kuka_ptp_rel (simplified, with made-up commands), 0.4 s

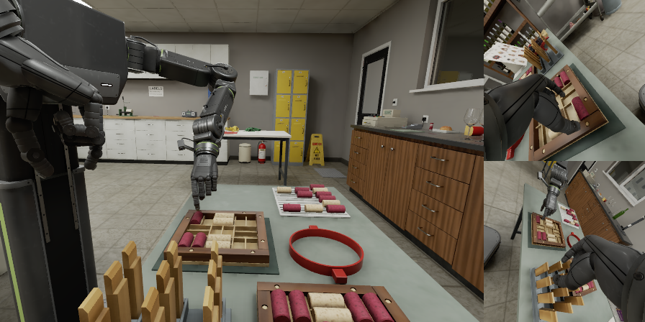R joints 86 79 -93 106 116 -57 -52, 452 -301 242, 0 1 -100, 34 94 1, 15, tips 12 20 104, 13 60 105, 5 36 62, -9 34 55, -18 32 50. L joints 79 38 -120 110 50 -24 24, 412 42 70, 0 0 -100, -35 94 0, 36, tips 13 -6 104, 12 -72 105, 6 -37 61, -8 -34 53, -18 -34 47. Torso joints 786. Base. Camera 709 -477 301, -33 92 -21, 94 34 2

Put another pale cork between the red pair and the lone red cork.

R: PTP_REL {A1 0.10, A2 0.00, A3 0.08, A4 -0.11, A5 0.12, A6 -0.20, A7 -0.03}
R: GRIP(15.4)
L: PTP_REL {A1 -4.24, A2 12.04, A3 7.34, A4 1.41, A5 -8.93, A6 -6.39, A7 15.44}
L: GRIP(36.0)
L: SET_ring({ring_x 0.0, ring_y 0.6, ring_z 1.9})
L: SET_little({little_x 0.6, little_y 1.0, little_z 2.3})
SET_torso({t1 -1.3})
